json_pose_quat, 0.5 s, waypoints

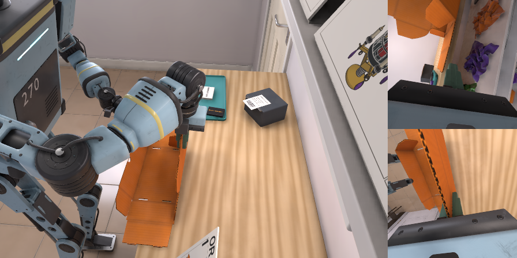R 519 -111 186, -6 2 -100, 100 0 -6, 3. L 351 167 -10, 87 -46 -19, -23 -2 -97, 0. Base. Camera 613 -734 811, -7 74 -67, 99 10 0
{"right": {"position": [0.519, -0.111, 0.186], "rotation": [0.030, -0.707, -0.707, 0.014], "gripper": 0.003}, "left": {"position": [0.351, 0.167, -0.010], "rotation": [0.292, -0.438, 0.636, -0.564], "gripper": 0.000}, "base": [0.000, 0.000, 0.000]}

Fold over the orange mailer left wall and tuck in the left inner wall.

{"right": {"position": [0.519, -0.111, 0.175], "rotation": [0.049, -0.706, -0.706, 0.038], "gripper": 0.000}, "left": {"position": [0.389, 0.165, 0.002], "rotation": [0.345, -0.447, 0.613, -0.554]}}
